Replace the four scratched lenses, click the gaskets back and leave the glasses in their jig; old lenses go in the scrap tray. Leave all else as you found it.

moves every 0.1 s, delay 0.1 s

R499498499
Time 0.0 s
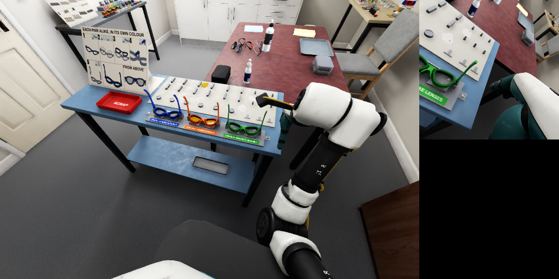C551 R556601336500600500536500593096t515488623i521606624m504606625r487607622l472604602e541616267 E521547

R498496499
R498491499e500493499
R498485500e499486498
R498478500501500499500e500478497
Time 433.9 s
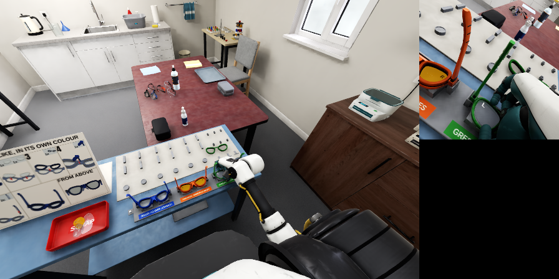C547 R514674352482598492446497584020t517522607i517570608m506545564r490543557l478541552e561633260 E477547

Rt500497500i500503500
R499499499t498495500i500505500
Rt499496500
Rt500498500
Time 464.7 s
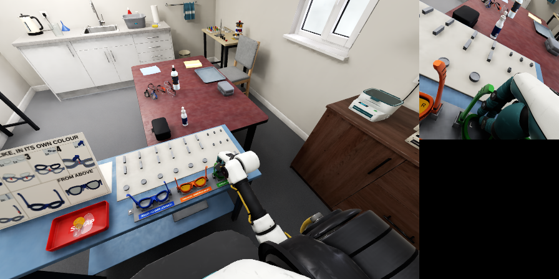C547 R512667356480598498468495595000t515539624i524551626m506551625r490540566l479539559e553635259 E477547

Rt501510497i498495498m500495498r500500498l500500499
Rt502516494i497492497m499492496r500500497l500500497
Rt502519492i497491496m499491495r500500497l501500497
R499502499501500499500t502517492r500500497
R499504499t502516493i498491496r500500497l501501498
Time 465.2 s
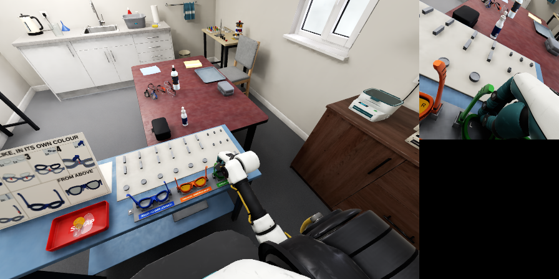C547 R512667356480598498468495595000t515543624i523550625m506549625r490540563l479539557e553635259 E477547

R499505499t502517493r500500497l500500498
R500505500t502517493r500500497l500500498
Rr500501497l500500498
R500504499l500501498
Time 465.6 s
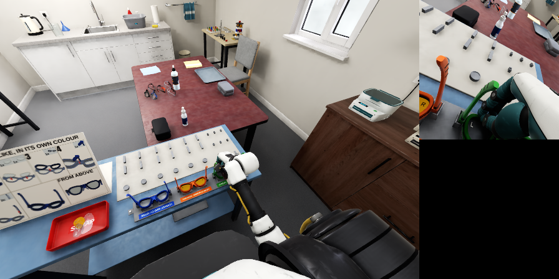C547 R512668356480598500468494594000t515544623i524549625m506548624r490540560l479539555e552635258 E477547

R499499500r500501498l500501498
hold
Rr499501499l500501499
Rr499501499l500501499
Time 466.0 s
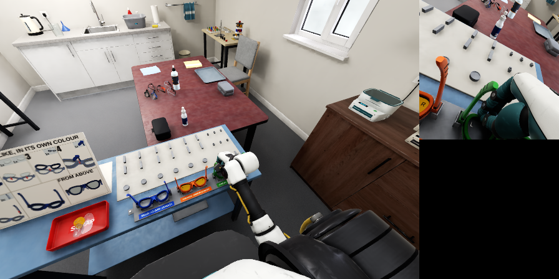C547 R512668356481598499468494594000t515544623i524549625m506548624r490541557l479540552e552635258 E477547

hold
Rr500501499
R500498499r500502499
R500494499
R500490499t502513494i498494497m499495497r500501500
R499487499499499501500t500497499i501508501m500509501r500498504l501499503
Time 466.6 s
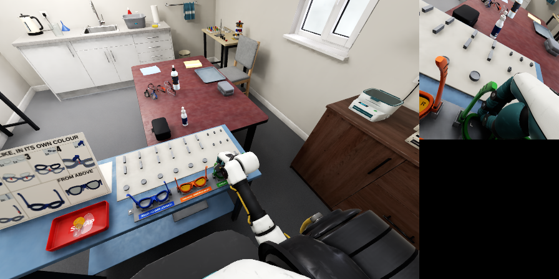C547 R512668356481598499468495595000t515544623i524549625m506549624r490543556l478541551e553635258 E477547

R499485500t500477501i501524501m501526502r500497508
R498482501t500468502i501526501m501530501r500498505l501498507
R498479502i500520499m500523500r500500503
R498476503i499513499m500511499r500500502
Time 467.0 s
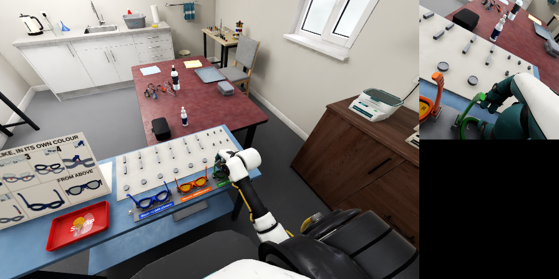C547 R512662356480598498467495594029t515526624i525569626m507571626r490540562l479540555e554635260 E477547

R498473503l500500502
R498472503i499504500r500500502
R497472503r500500502
R497473502
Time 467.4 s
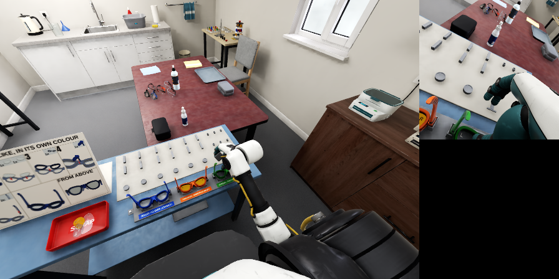C547 R512654357480598498467495594054t515512625i524581625m507581625r490541564l479539559e554634264 E477547

R497473502
R498472503
R498472503
R498472503
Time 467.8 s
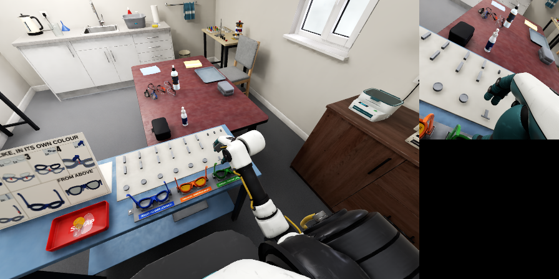C547 R511642358480598498467495594055t515512625i524582625m507582625r490540566l479539559e553633270 E477547

R497474502
R497475502
R498479502
R498481502
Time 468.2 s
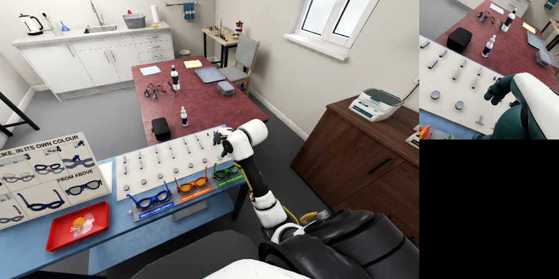C547 R511632359480598498467495594055t515512625i524582625m507582625r490540566l479539559e552632277 E477547

R499486501
R499489500
R499492500
hold
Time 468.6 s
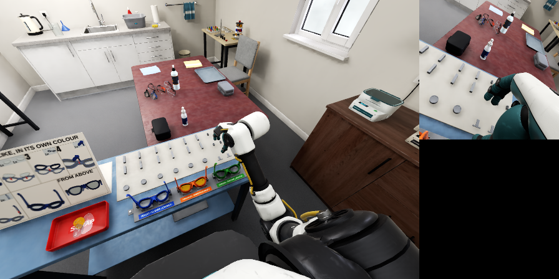C547 R511626360480598498467495594055t515512625i524582625m507582625r490540566l479539559e552630281 E477547

hold
hold
hold
hold
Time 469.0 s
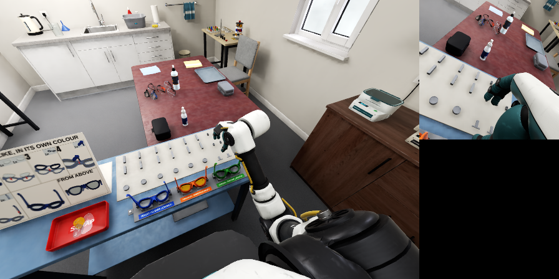C547 R511625360480598498467495594055t515512625i524582625m507582625r490540566l479539559e552630282 E477547

hold
hold
hold
hold
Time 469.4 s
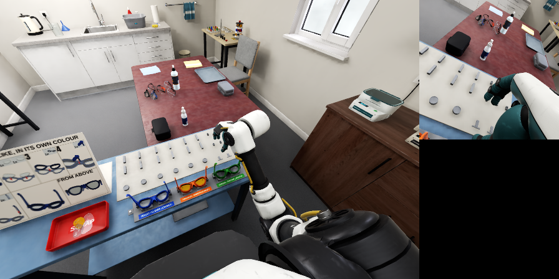C547 R511625360480598498467495594055t515512625i524582625m507582625r490540566l479539559e552630282 E477547

hold
hold
hold
hold
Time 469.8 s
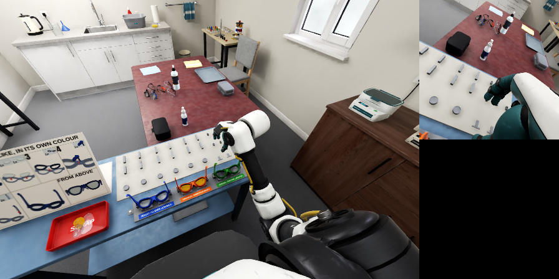C547 R511625360480598498467495594055t515512625i524582625m507582625r490540566l479539559e552630282 E477547

done
